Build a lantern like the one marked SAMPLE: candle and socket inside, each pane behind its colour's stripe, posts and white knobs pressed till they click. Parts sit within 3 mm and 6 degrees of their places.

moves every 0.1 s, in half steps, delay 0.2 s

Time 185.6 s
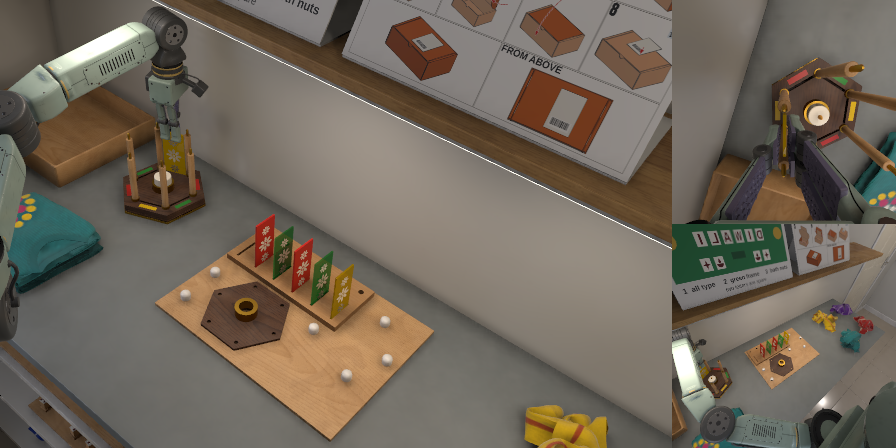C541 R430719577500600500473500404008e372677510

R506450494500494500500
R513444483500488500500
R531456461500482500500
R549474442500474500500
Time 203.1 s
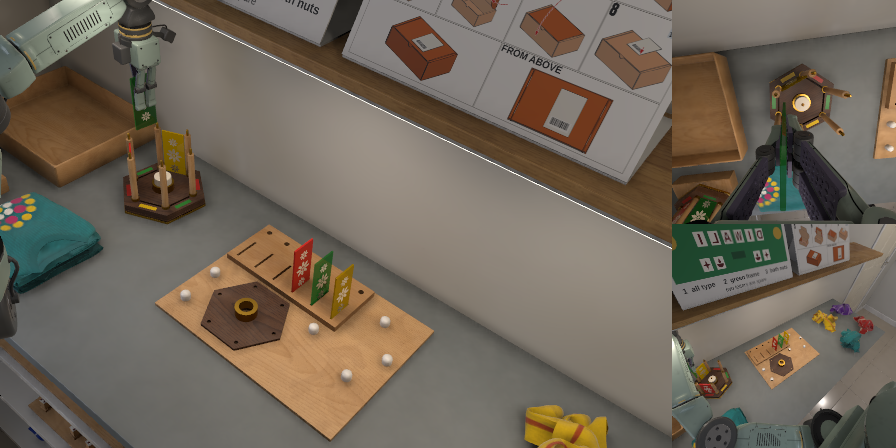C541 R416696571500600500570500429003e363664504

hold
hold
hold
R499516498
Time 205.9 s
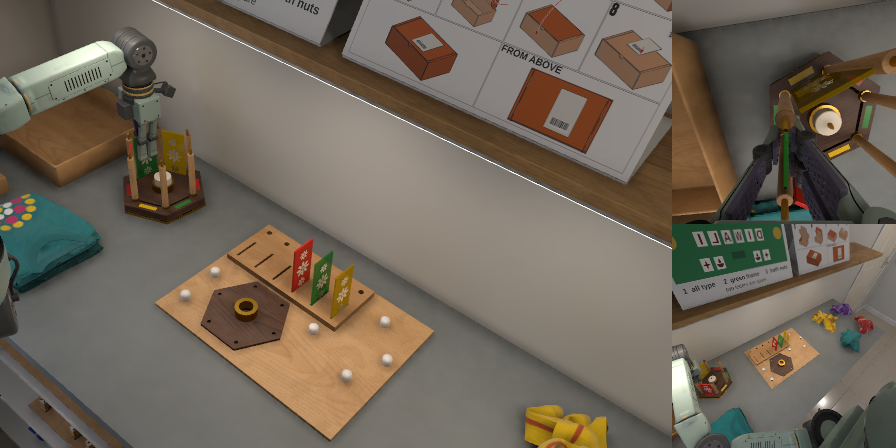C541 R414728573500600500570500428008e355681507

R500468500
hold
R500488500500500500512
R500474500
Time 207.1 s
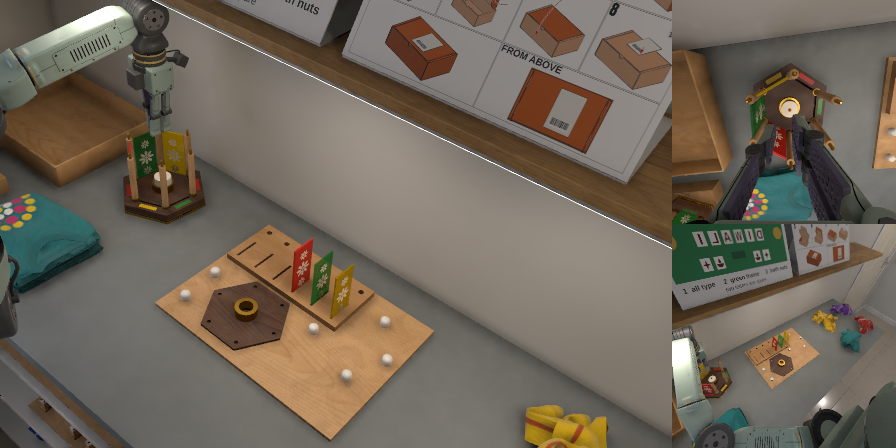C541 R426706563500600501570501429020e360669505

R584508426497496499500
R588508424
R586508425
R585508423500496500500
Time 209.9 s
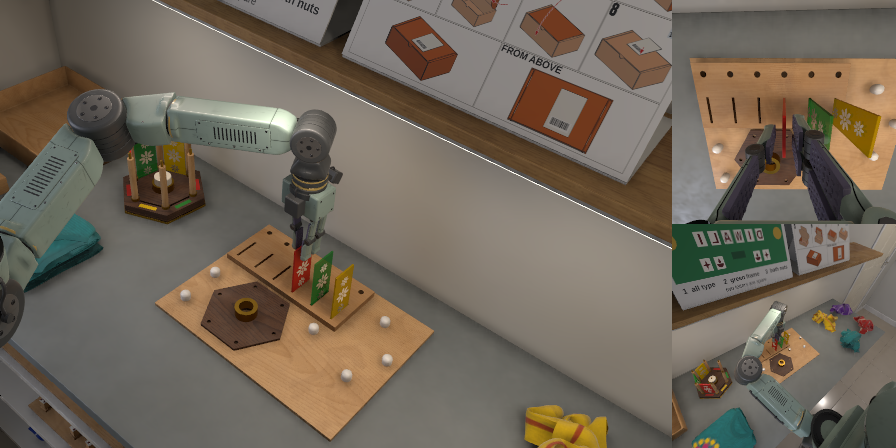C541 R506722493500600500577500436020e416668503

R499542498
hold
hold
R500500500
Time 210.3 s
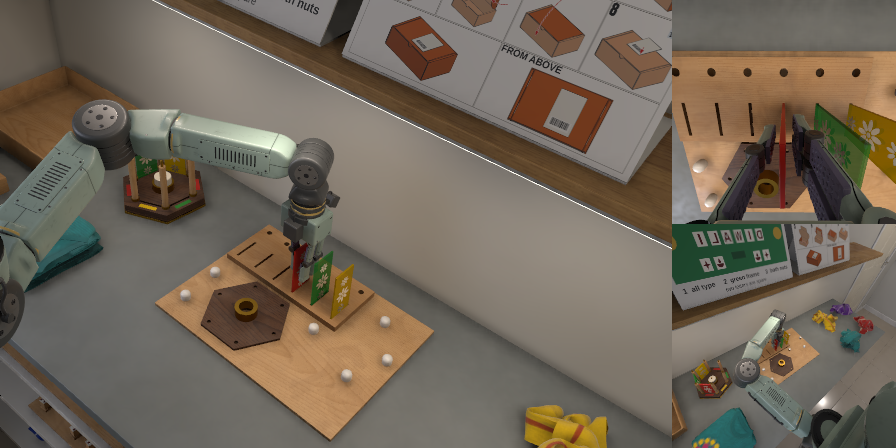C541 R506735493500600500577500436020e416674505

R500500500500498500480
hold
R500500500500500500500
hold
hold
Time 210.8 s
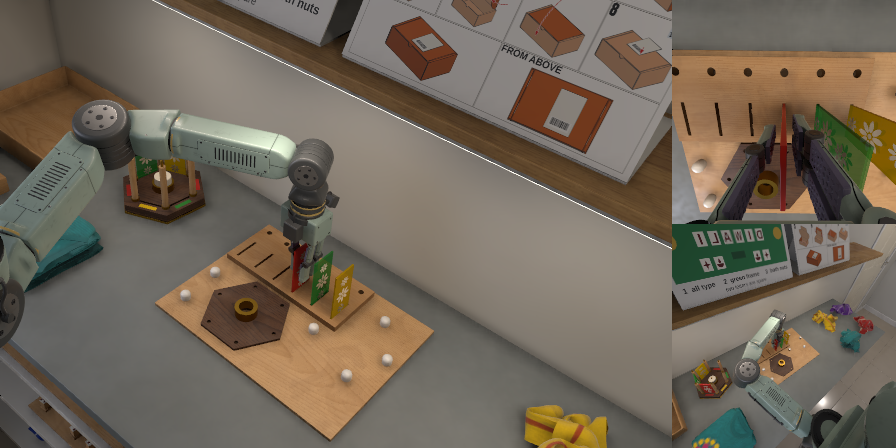C541 R506735493500600500578500437020e416674505

hold
hold
hold
hold
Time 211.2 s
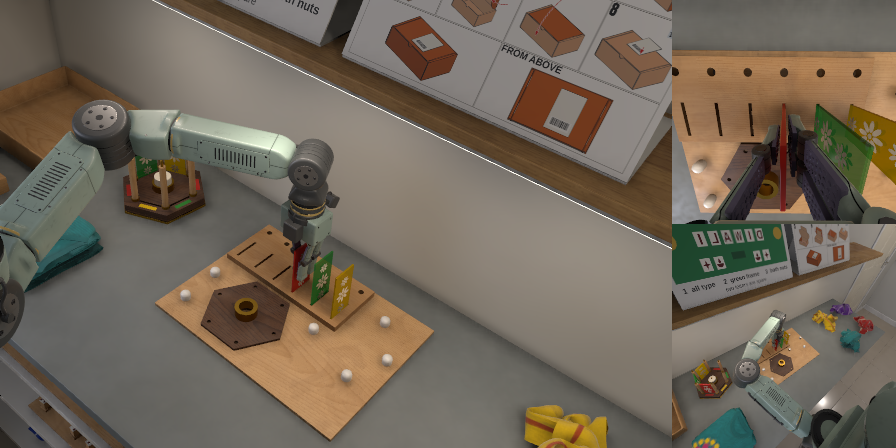C541 R506735493500600500578500437006e416674505

hold
hold
hold
R500490500
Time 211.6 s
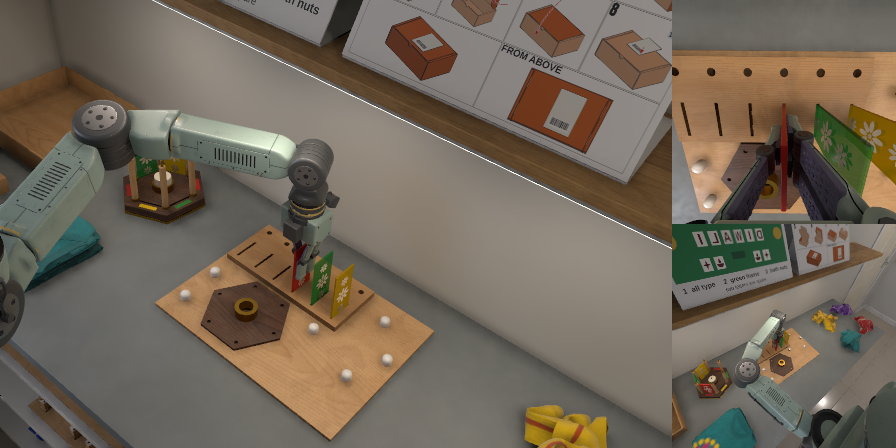C541 R506735493500600500578500437003e416674505

R500476500
R499454503500496500500
R496428506500490500500
R485412518500484500500
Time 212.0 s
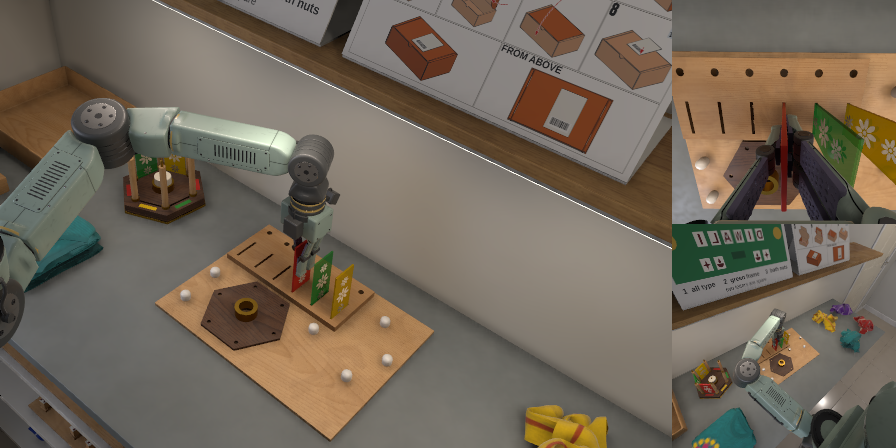C541 R506731493500600500578500437003e416673504

R469406532500480500500
R454420550500478500500
R441434568500474500500
R434454577498472501500
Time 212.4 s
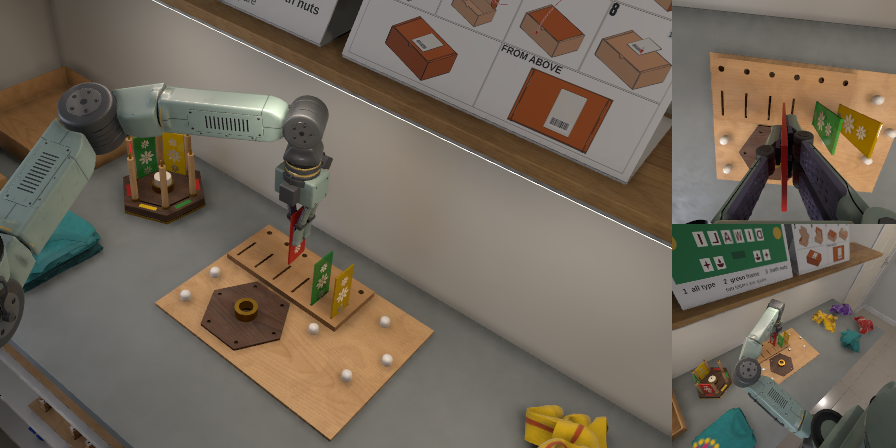C541 R501713498501600500585500447003e413665503

R431470580499472503500
R428480583501470502500
R426484584501470502500
R424484586500468500500
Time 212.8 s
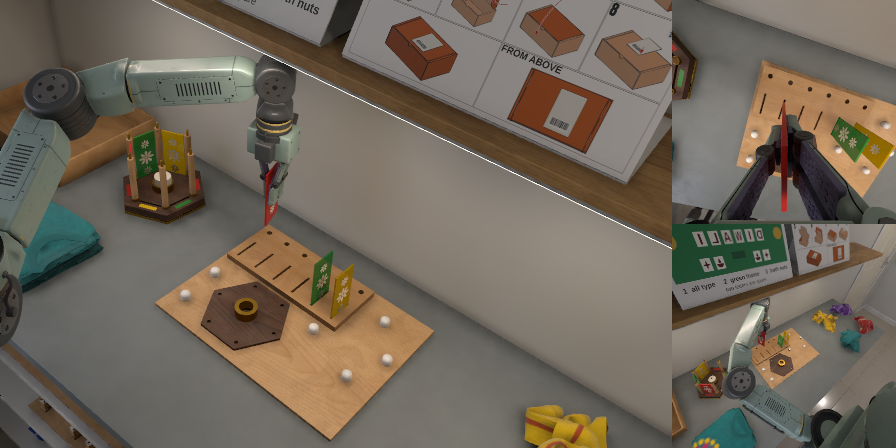C541 R487704514500600500594500465003e400660504

R424484586500468500500e448502504
R426484584501470502500
R426486584501472502500
R426484584503472501500
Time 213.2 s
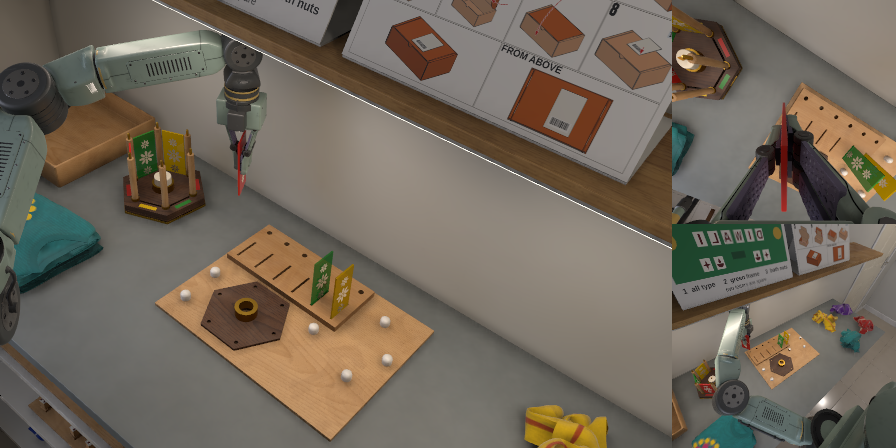C541 R471701532500600500599499488003e388659505

R424484586502470499500
R428484583500474500500
R426486584501476502500
R433490575501478502500
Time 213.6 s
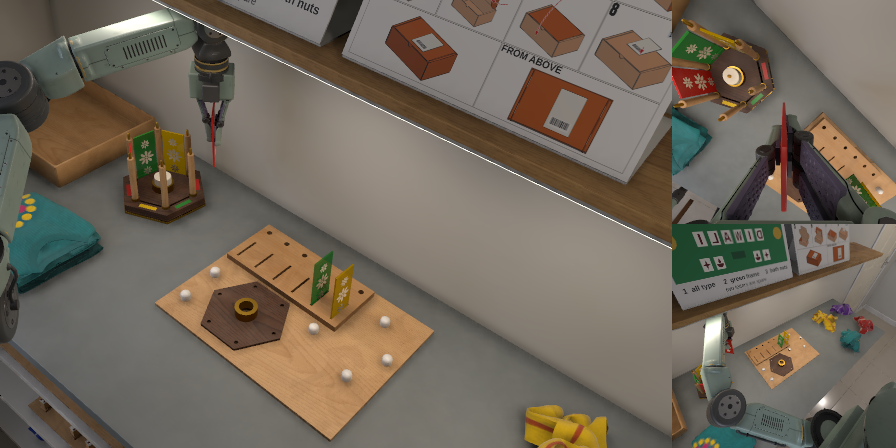C541 R455698550500600500600500509003e380659505

R446496562503484501500
R463510541503490501500
R484524521500494500500
R496524508
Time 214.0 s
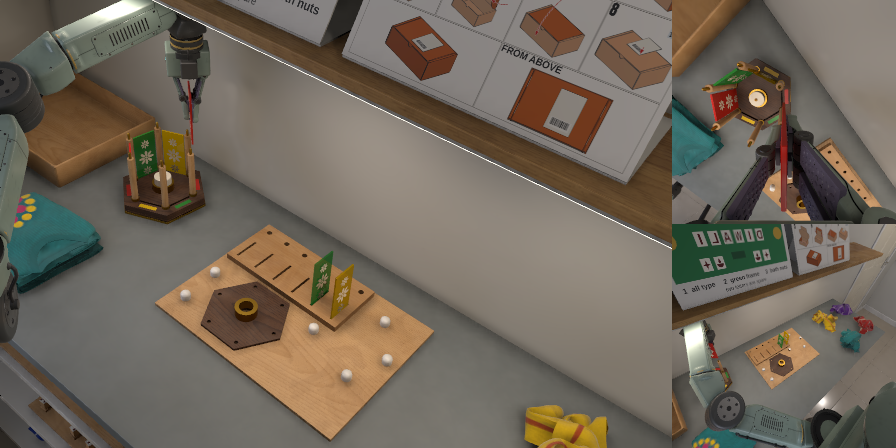C541 R442696564500600500597500522003e379659505

hold
R500502500502500499500
hold
hold
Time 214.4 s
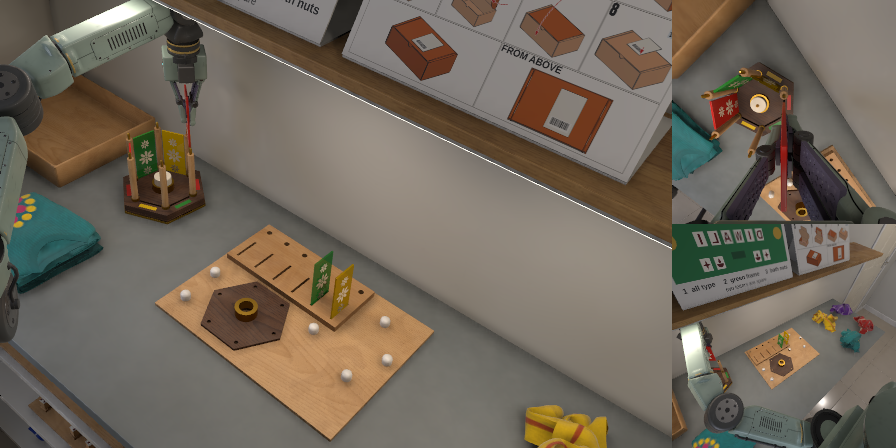C541 R441700566500600500597500524003e378661506

R502516499
R501536497
R500562500
R498580501
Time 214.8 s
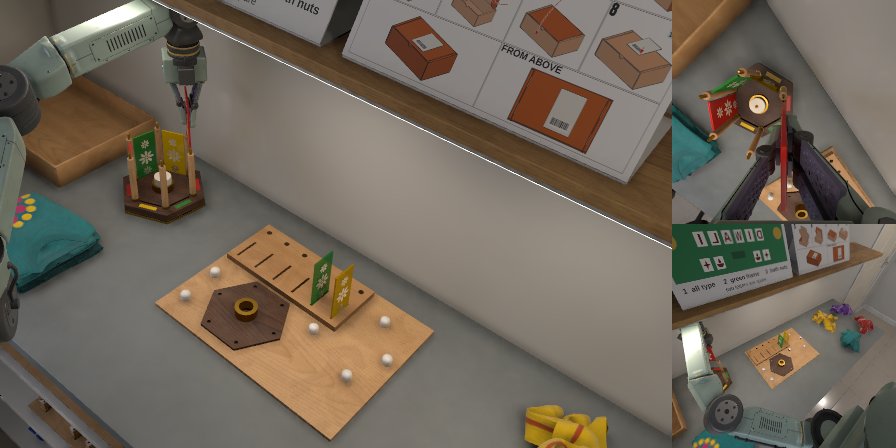C541 R441702566500600500597500524003e377662506

R500586500
R500580500
R500568500
R500554500
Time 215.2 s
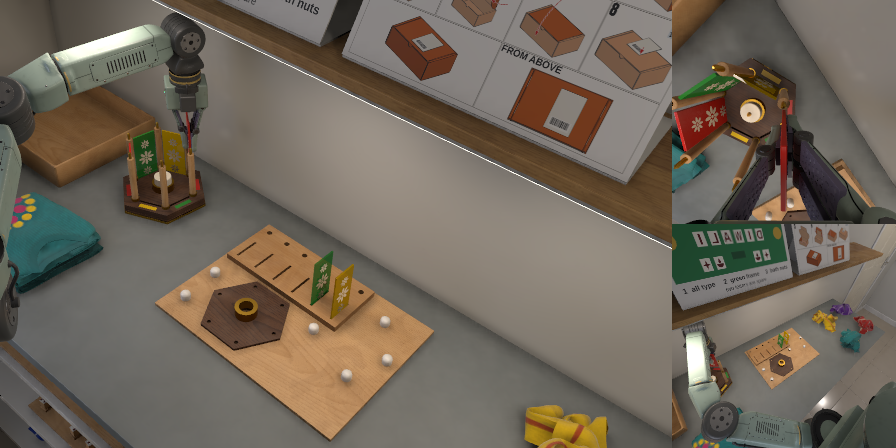C541 R441718566500600500597500524003e373668508

R500536500
R499524498
R500518500
R500518500
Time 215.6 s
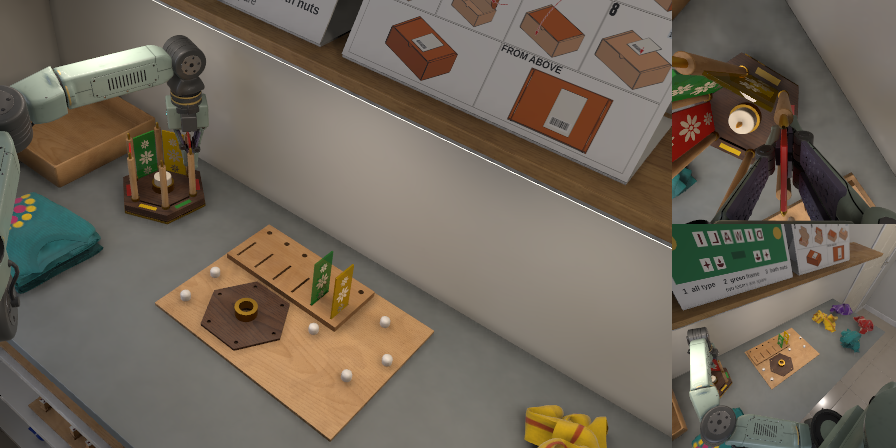C541 R441729566500600500597500524003e371673509

R500520500
R500520500
R500512500
hold
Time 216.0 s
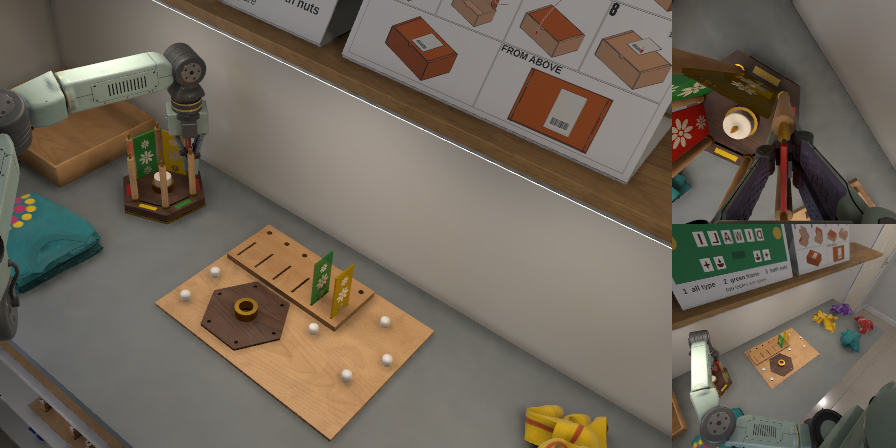C541 R441733566500600500597500524003e370675509

hold
R500500500500500500510
R500500500500500500503
R500492500
R500480500
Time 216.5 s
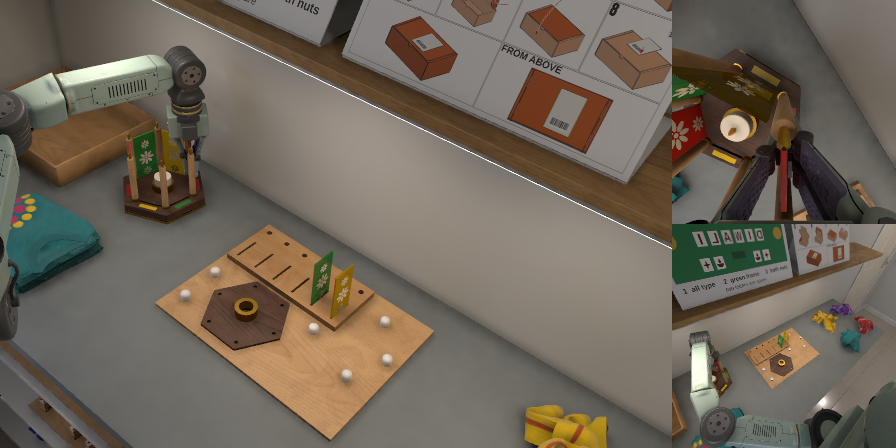C541 R441734566500600500597500524003e370676509

R500460500
R500440500
R500438500
R500450500
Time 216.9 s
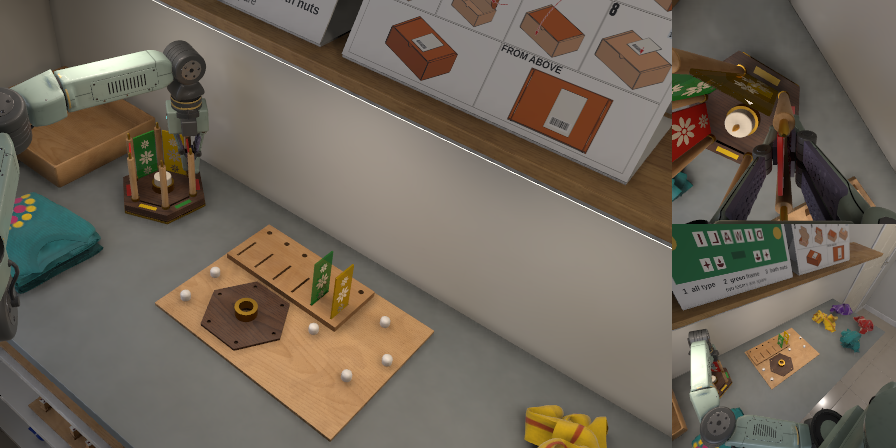C541 R441729566500600500597500524008e370674509

R500470500
hold
R500490500500500500512
R500474500
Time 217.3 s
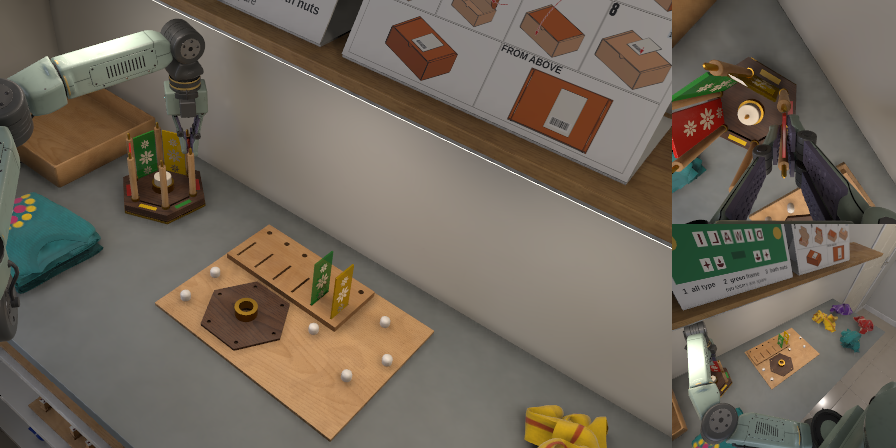C541 R441719566500600500597500524008e372669508

R505454496500502500500
R509442490500506500500
R523448475501510502500
R543466453501514502500
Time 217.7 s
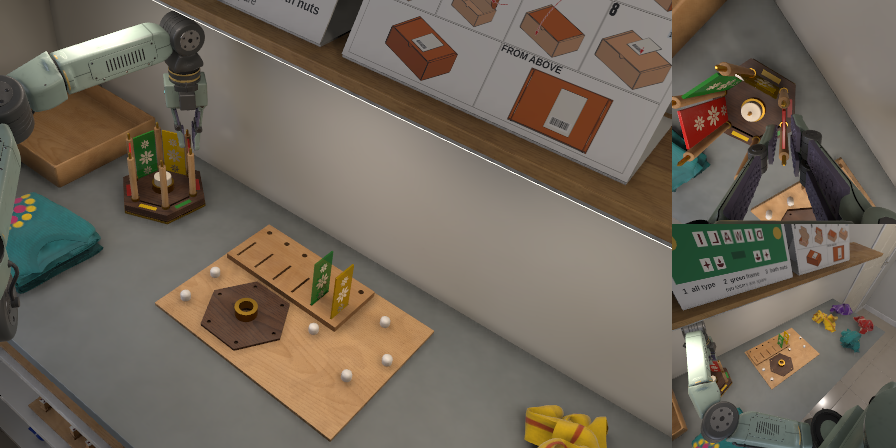C541 R441714565500600500597500524020e373667507

R561486434498520501500
R573500423498522501500
R575506418500526500500
R579508412500528500500
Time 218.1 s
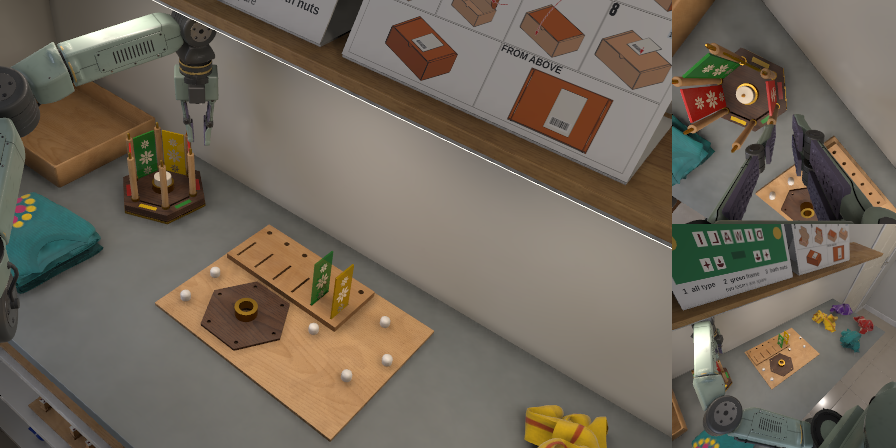C541 R449706556500600500599500513020e377663506

R578508415500530500500
R577506418499530498500
R578508415497530499500
R578508415498530501500e556510501
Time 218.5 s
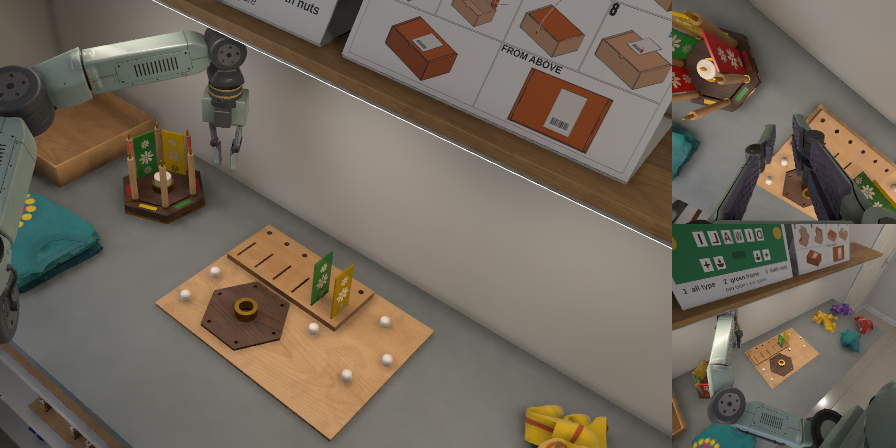C541 R466707539499600501600501494020e383662506

R576508416500532500500
R577508418499532498500
R578508415499530498500
R578508415500528500500
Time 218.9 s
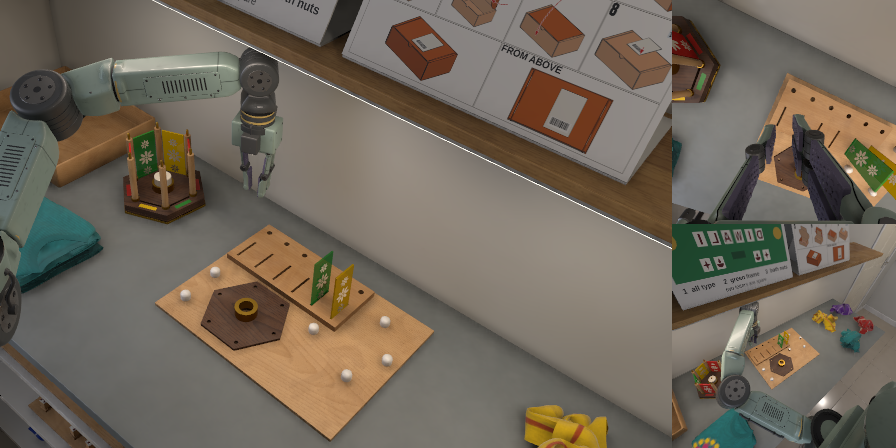C541 R482709521499600501596501471020e395663506

R576508416500528500500
R578508415499528498500
R574508421499524498500
R568506427500520500500
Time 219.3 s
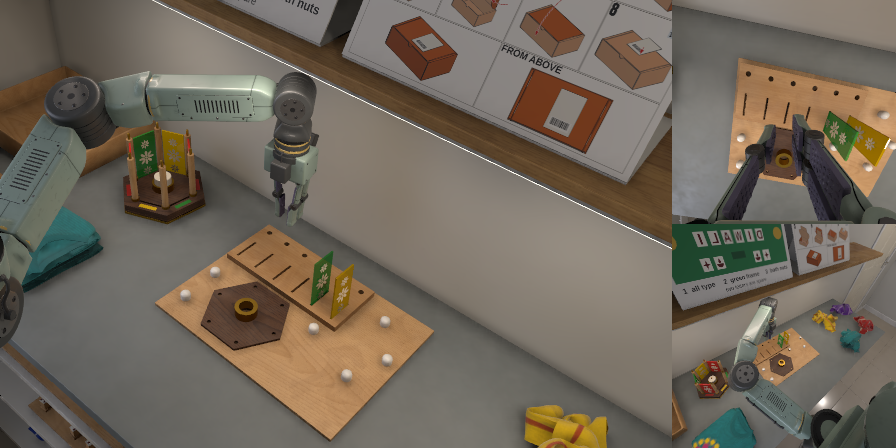C541 R499710503499600501587501451020e410663503

R554510438500516500500
R533516463499510498500
R516514484
R506508494
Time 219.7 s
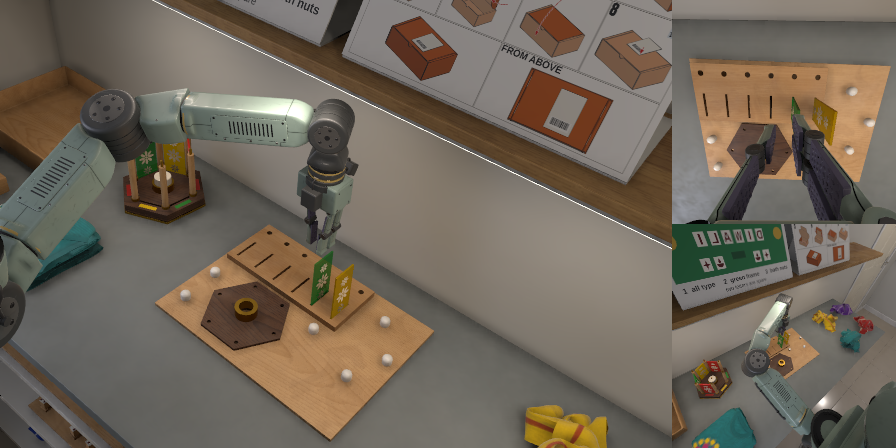C541 R513712487499600500579501438020e425665497

R501502497500500500500
R500500500
hold
R500510500
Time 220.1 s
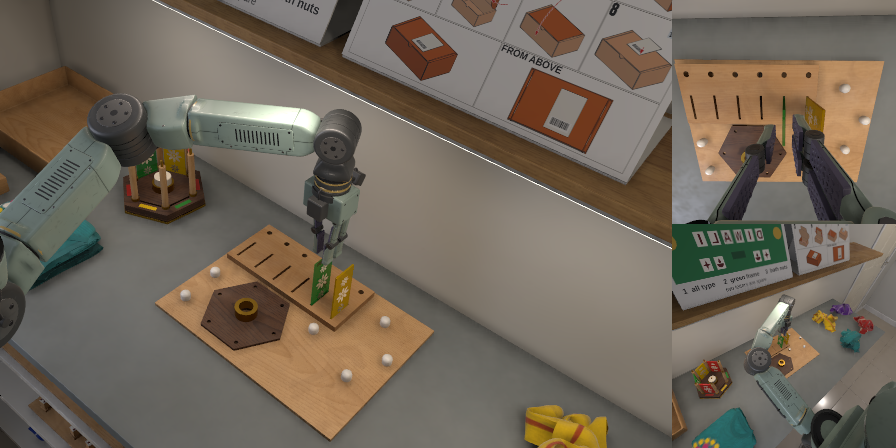C541 R515714485500600500577500437020e427666497

R499530498
R498556501
R498578501
R500580500
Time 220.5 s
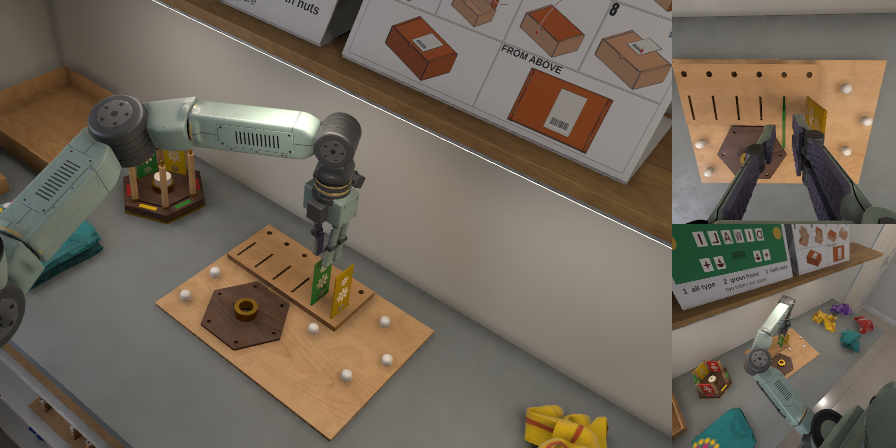C541 R515717485500600500577500437020e427667497

R500568500
R500540500
R500516500
hold
